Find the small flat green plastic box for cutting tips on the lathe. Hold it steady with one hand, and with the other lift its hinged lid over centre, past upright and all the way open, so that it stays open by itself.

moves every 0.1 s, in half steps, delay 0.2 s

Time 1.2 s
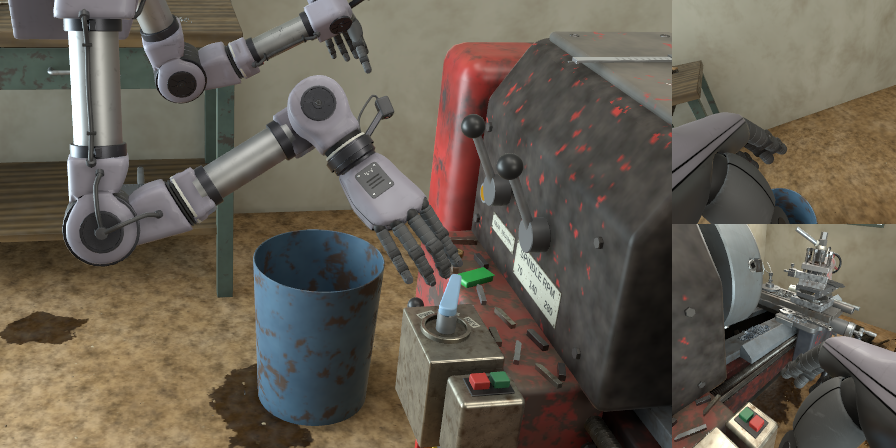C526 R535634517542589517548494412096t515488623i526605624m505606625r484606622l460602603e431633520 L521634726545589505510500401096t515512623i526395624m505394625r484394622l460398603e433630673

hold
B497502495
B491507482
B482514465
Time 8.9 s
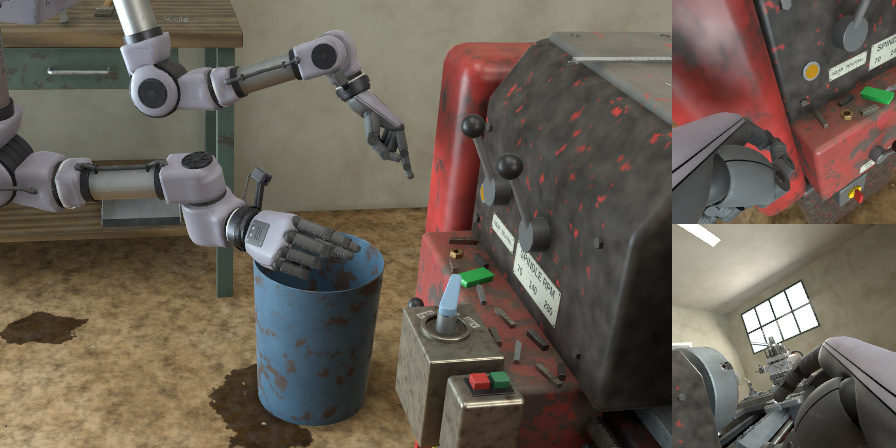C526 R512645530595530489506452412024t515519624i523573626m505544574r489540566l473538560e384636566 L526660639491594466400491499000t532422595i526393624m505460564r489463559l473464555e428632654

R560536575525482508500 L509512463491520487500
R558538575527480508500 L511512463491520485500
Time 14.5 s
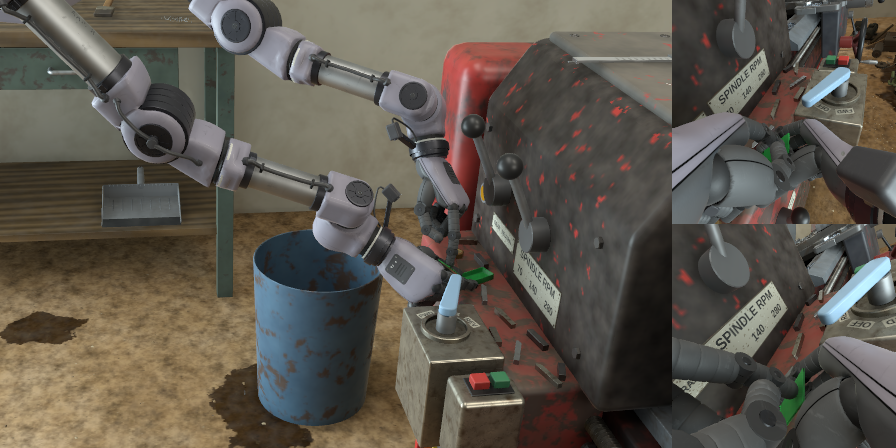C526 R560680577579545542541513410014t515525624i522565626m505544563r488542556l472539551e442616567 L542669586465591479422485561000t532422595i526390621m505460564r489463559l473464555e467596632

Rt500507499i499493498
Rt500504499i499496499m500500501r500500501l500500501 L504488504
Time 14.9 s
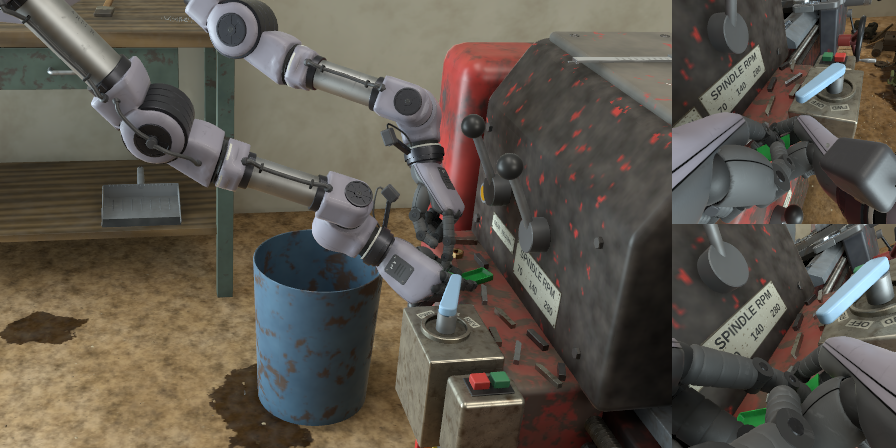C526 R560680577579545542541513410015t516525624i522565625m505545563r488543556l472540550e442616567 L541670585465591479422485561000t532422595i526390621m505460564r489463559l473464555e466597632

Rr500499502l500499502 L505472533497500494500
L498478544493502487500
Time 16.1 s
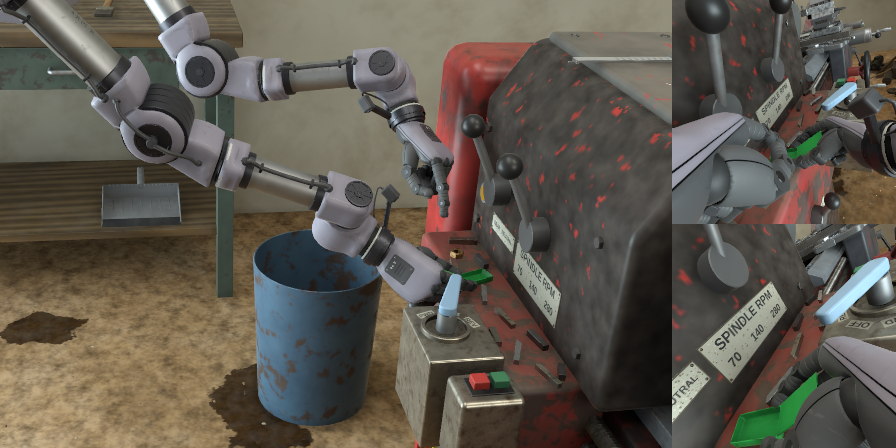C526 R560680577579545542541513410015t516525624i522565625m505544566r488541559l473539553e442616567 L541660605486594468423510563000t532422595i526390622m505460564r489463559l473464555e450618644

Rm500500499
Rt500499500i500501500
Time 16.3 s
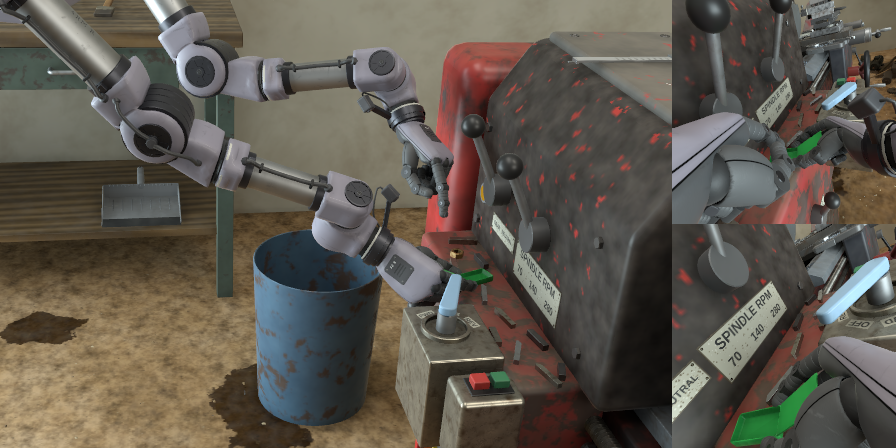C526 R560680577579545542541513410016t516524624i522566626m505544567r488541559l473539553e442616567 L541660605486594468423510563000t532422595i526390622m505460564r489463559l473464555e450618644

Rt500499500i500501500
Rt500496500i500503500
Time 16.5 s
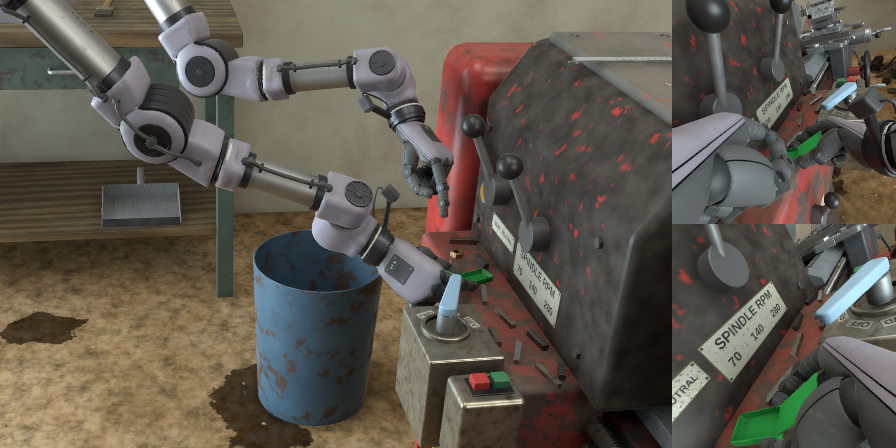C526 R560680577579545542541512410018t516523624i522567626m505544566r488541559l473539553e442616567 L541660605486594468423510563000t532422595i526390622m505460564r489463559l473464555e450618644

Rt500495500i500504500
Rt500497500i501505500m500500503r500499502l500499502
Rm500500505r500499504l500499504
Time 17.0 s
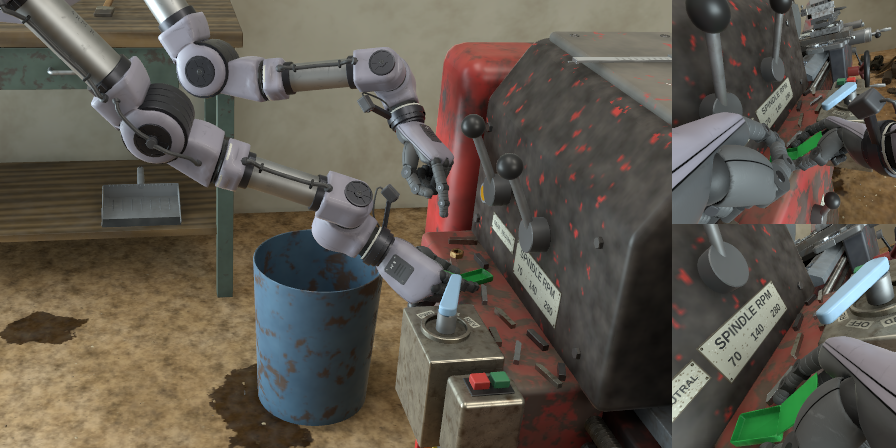C526 R560680577579545542541512410024t516519624i523571626m505544566r488541559l473539554e442616567 L541660605486594468423510563000t532422595i526390622m505460564r489463559l473464555e450618644

R481496488t499501500r500500503l500500502 L465496531497494492500
R461496483502502498500m500500502 L453498538497492490500
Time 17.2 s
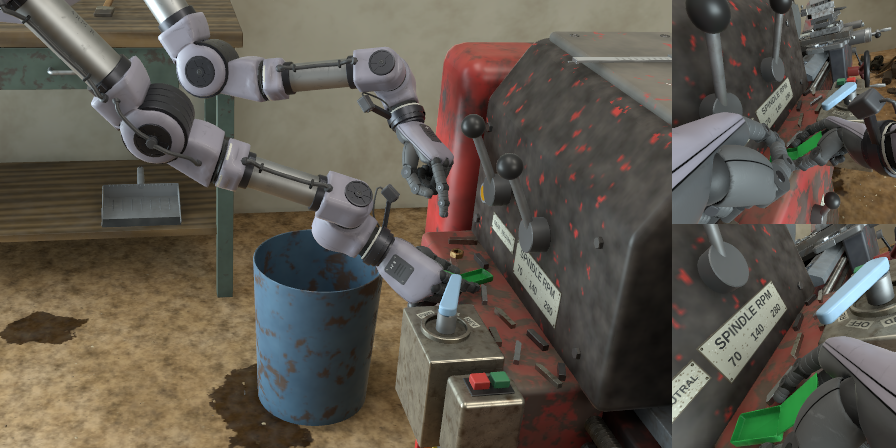C526 R560680577579545542541512410025t516519624i523573626m505544571r489540563l473538557e442616567 L541660605486594468423510563000t532422595i526390622m505460564r489463559l473464555e450618644

R450492478505502492500l500500501 L455496538497490490500
R438484475505504488500r500500501 L456494541497490488500
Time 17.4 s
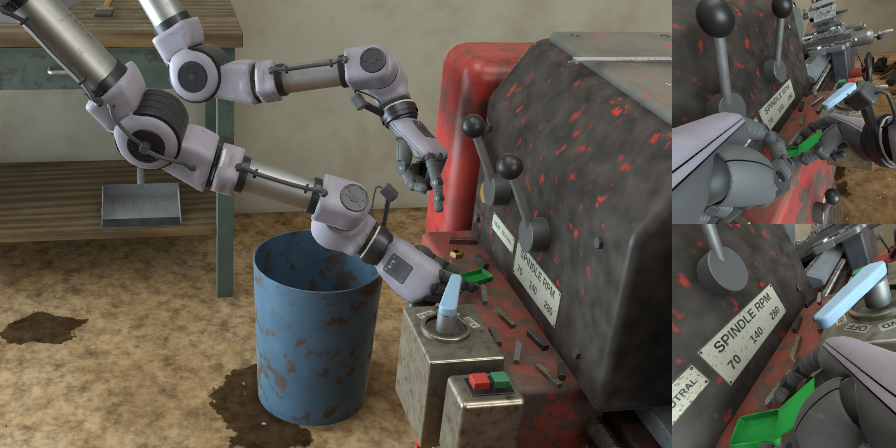C526 R558680576579545542541512410024t515519624i523573626m505544573r489540565l473538558e438619567 L538659609490594466422513561000t532422595i526390622m505460564r489463559l473464555e445622646

R428480476507506487500 L457496539497492490500
R428474478507506485500 L457496539497492490500
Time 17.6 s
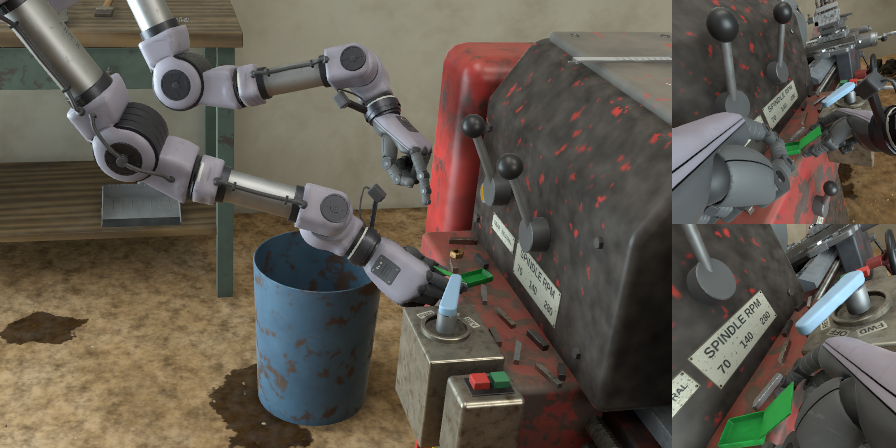C526 R553679574580543542540513409024t515520624i523573626m505544574r489540565l473538559e430625566 L533659613495594465420517558000t532422595i526390622m505460564r489463559l473464555e437627648

R431470480509506483500 L457496539497492490500
R439466483510504481500 L457496539497492490500
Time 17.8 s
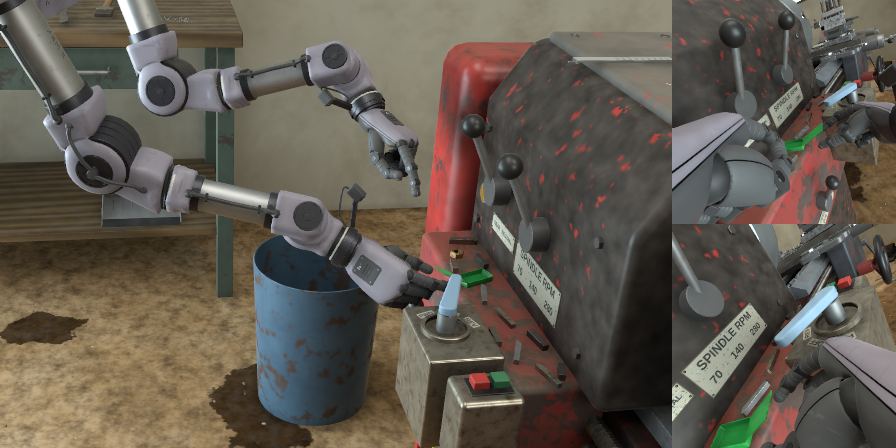C526 R545677572582539541539513409024t515520624i523573626m505544574r489540566l473538559e419630566 L529658617500593464419521555000t532422595i526390622m505460564r489463559l473464555e430630650

R445468485510504481500 L461496535497492490500
R469478491507502487500 L476498520
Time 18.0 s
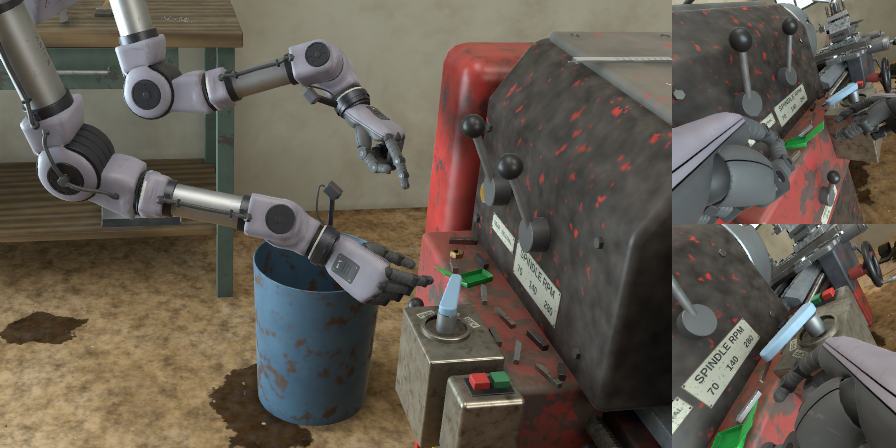C526 R538673569585533540538514408024t515520624i523573626m505544574r489540566l473538559e409633566 L524657621505593463418525552000t532422595i526390622m505460564r489463559l473464555e424633653

R490492495
hold
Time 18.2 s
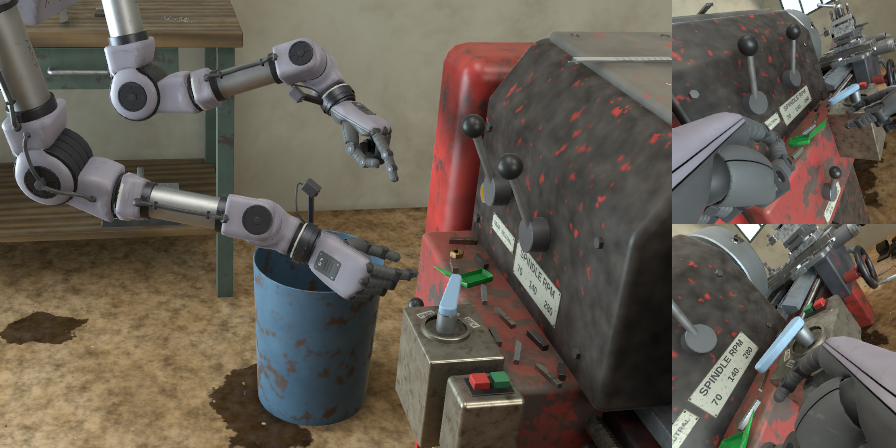C526 R532669568588526540538515408024t515520624i523573626m505544574r489540566l473538559e402634567 L520657625510592462418529549000t532422595i526390622m505460564r489463559l473464555e417634656

L504498500500500500500
hold
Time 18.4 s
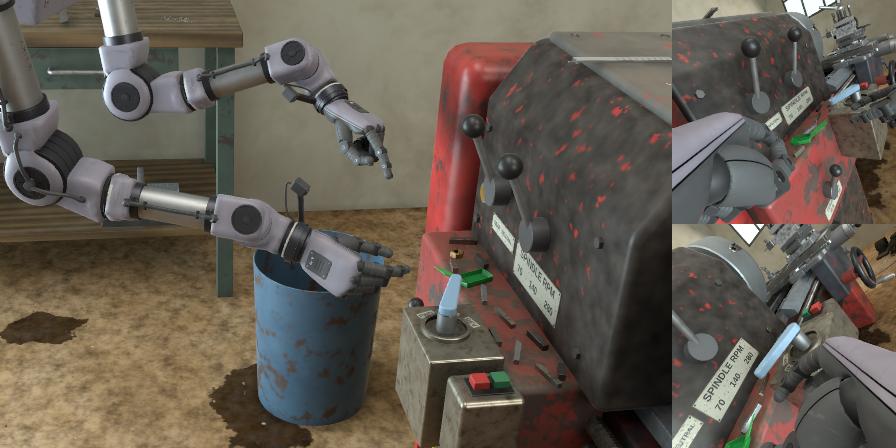C526 R530668568589523540538515409024t515520624i523573626m505544574r489540566l473538559e400635567 L518657626511592462418530549000t532422595i526390622m505460564r489463559l473464555e415635656

L498500500
R500500500
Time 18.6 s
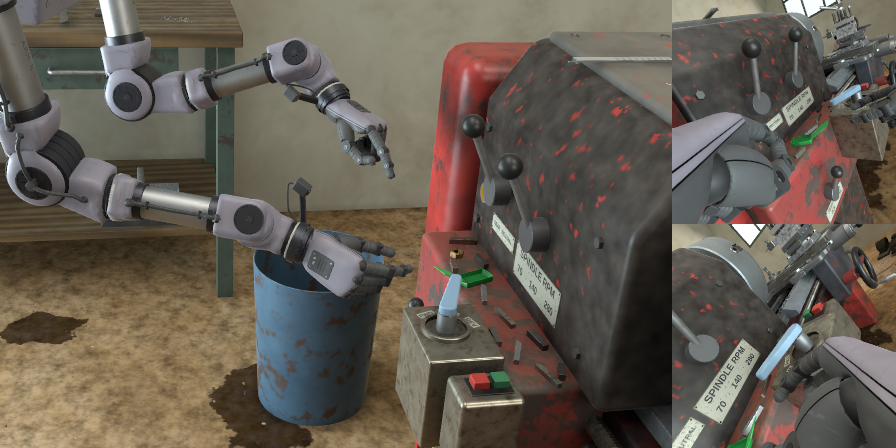C526 R531668567589523540538515409024t515520624i523573626m505544574r489540566l473538559e400635566 L519657626511592462418530549000t532422595i526390622m505460564r489463559l473464555e416635656

hold
hold
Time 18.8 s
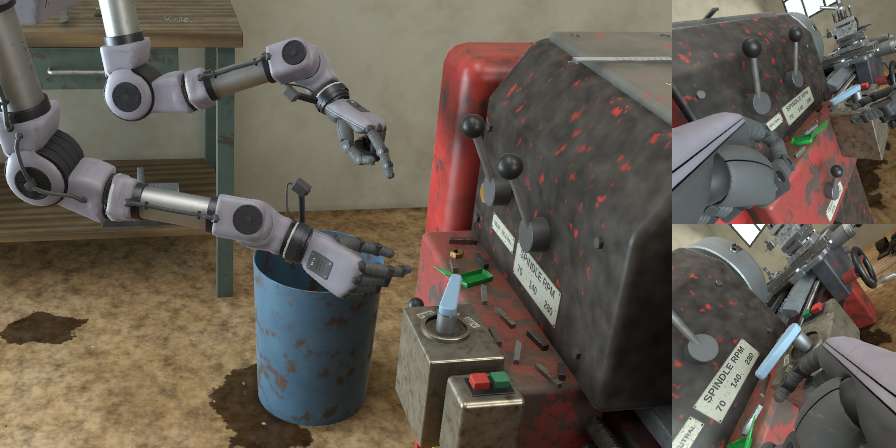C526 R531668567589523540538515409024t515520624i523573626m505544574r489540566l473538559e400635566 L519657626511592462418530548000t532422595i526390622m505460564r489463559l473464555e416635657

hold
hold
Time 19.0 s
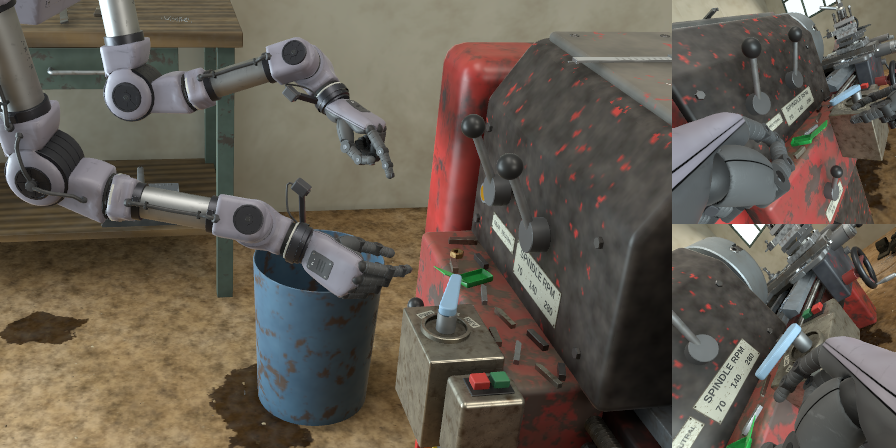C526 R531668567589523540538515409024t515520624i523573626m505544574r489540566l473538559e400635566 L519657626511592462418530548000t532422595i526390622m505460564r489463559l473464555e415635656

hold
hold
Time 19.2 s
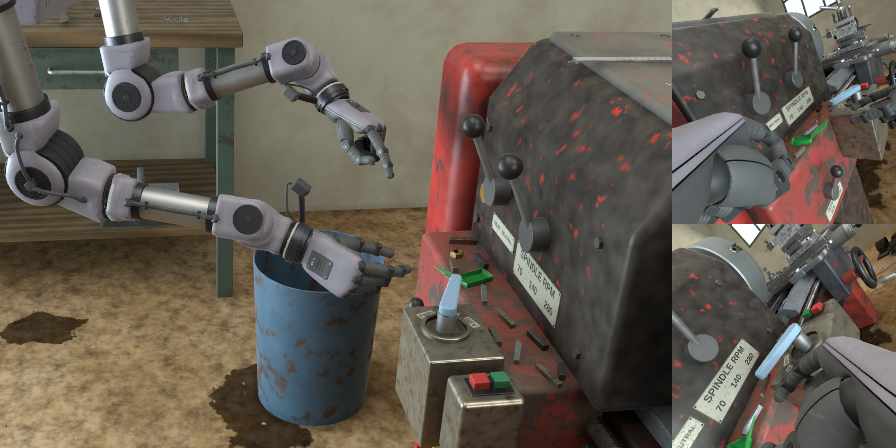C526 R531668567589523540538515409024t515520624i523573626m505544574r489540566l473538559e400635566 L519657626511592462418530549000t532422595i526390622m505460564r489463559l473464555e415635656

hold
hold
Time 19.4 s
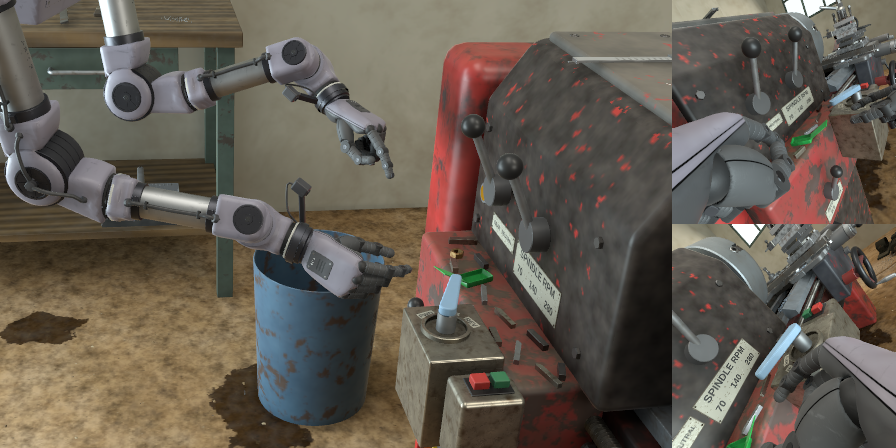C526 R531668567589523540538515409024t515520624i523573626m505544574r489540566l473538559e400635567 L519657626511592462418530549000t532422595i526390622m505460564r489463559l473464555e415635656

hold
hold
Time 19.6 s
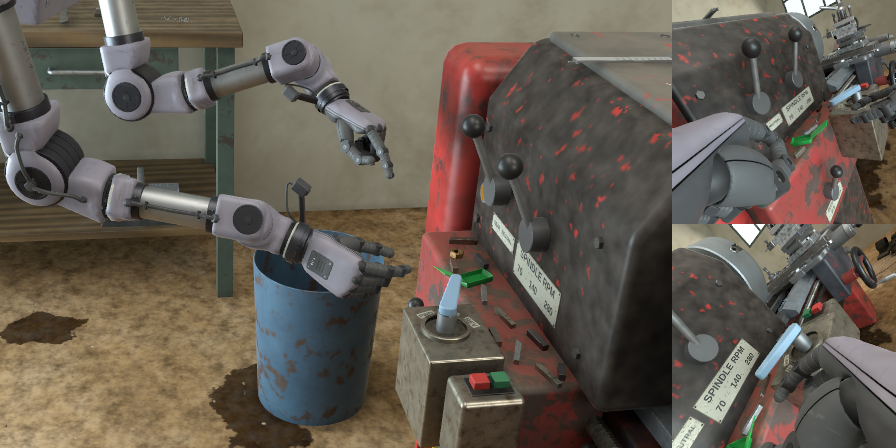C526 R531668567589523540538515409024t515520624i523573626m505544574r489540566l473538559e400635567 L519657626511592462418530549000t532422595i526390622m505460564r489463559l473464555e415635656

done
